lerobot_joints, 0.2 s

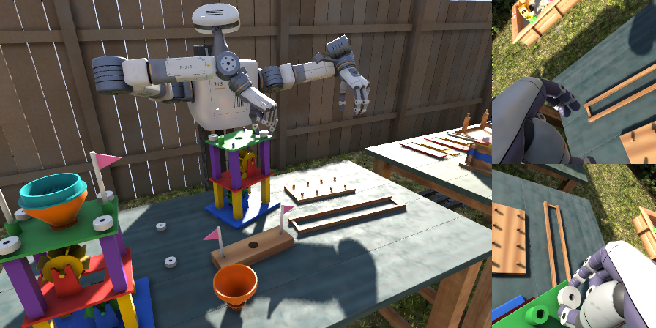R joints 108 37 -93 116 88 -58 31, 475 -13 272, 0 0 -100, 61 79 0, 12, tips 14 27 124, 15 65 125, 7 44 66, -10 40 58, -21 40 53. L joints 123 77 -102 124 81 -78 48, 479 320 302, 0 0 -100, -100 0 0, 60, tips 15 -9 124, 24 -84 125, 6 -84 125, -10 -40 66, -22 -40 59. Torso joints 590. Base. Camera 1243 -389 529, -85 34 -40, 39 92 -4
{"right_j1.pos": 107.6, "right_j2.pos": 37.2, "right_j3.pos": -92.8, "right_j4.pos": 115.6, "right_j5.pos": 88.3, "right_j6.pos": -58.0, "right_j7.pos": 30.7, "right_grip.pos": 13, "right_thumb_x.pos": 14.5, "right_thumb_y.pos": 27.2, "right_thumb_z.pos": 124.2, "right_index_x.pos": 15.0, "right_index_y.pos": 64.8, "right_index_z.pos": 125.1, "right_middle_x.pos": 6.8, "right_middle_y.pos": 43.9, "right_middle_z.pos": 65.8, "right_ring_x.pos": -10.0, "right_ring_y.pos": 40.4, "right_ring_z.pos": 58.5, "right_little_x.pos": -21.2, "right_little_y.pos": 39.8, "right_little_z.pos": 53.3, "left_j1.pos": 123.5, "left_j2.pos": 77.0, "left_j3.pos": -102.2, "left_j4.pos": 123.5, "left_j5.pos": 80.6, "left_j6.pos": -77.5, "left_j7.pos": 47.8, "left_grip.pos": 63, "left_thumb_x.pos": 14.9, "left_thumb_y.pos": -9.2, "left_thumb_z.pos": 124.4, "left_index_x.pos": 23.9, "left_index_y.pos": -84.2, "left_index_z.pos": 125.5, "left_middle_x.pos": 6.1, "left_middle_y.pos": -84.3, "left_middle_z.pos": 125.3, "left_ring_x.pos": -9.6, "left_ring_y.pos": -40.2, "left_ring_z.pos": 65.6, "left_little_x.pos": -21.6, "left_little_y.pos": -39.5, "left_little_z.pos": 59.0, "t1.pos": 590.3, "forward.pos": 0.0, "left.pos": 0.0, "turn_left.pos": 0.0}

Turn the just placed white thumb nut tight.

{"right_j1.pos": 114.4, "right_j2.pos": 32.3, "right_j3.pos": -98.1, "right_j4.pos": 119.9, "right_j5.pos": 76.5, "right_j6.pos": -66.9, "right_j7.pos": 67.3, "right_grip.pos": 0, "right_thumb_x.pos": 17.5, "right_thumb_y.pos": 42.2, "right_thumb_z.pos": 120.2, "right_index_x.pos": 17.1, "right_index_y.pos": 50.8, "right_index_z.pos": 120.8, "right_middle_x.pos": 6.8, "right_middle_y.pos": 43.9, "right_middle_z.pos": 62.8, "right_ring_x.pos": -9.6, "right_ring_y.pos": 41.2, "right_ring_z.pos": 57.0, "right_little_x.pos": -21.2, "right_little_y.pos": 40.8, "right_little_z.pos": 51.3, "left_j1.pos": 123.5, "left_j2.pos": 77.0, "left_j3.pos": -102.1, "left_j4.pos": 123.5, "left_j5.pos": 80.6, "left_j6.pos": -77.6, "left_j7.pos": 47.8, "left_grip.pos": 62, "left_thumb_x.pos": 14.8, "left_thumb_y.pos": -9.1, "left_thumb_z.pos": 124.4, "left_index_x.pos": 23.8, "left_index_y.pos": -84.8, "left_index_z.pos": 125.5, "left_middle_x.pos": 6.1, "left_middle_y.pos": -84.6, "left_middle_z.pos": 125.4, "left_ring_x.pos": -9.6, "left_ring_y.pos": -40.3, "left_ring_z.pos": 64.8, "left_little_x.pos": -21.4, "left_little_y.pos": -39.5, "left_little_z.pos": 59.1, "t1.pos": 590.1, "forward.pos": 0.1, "left.pos": 0.1, "turn_left.pos": 0.0}
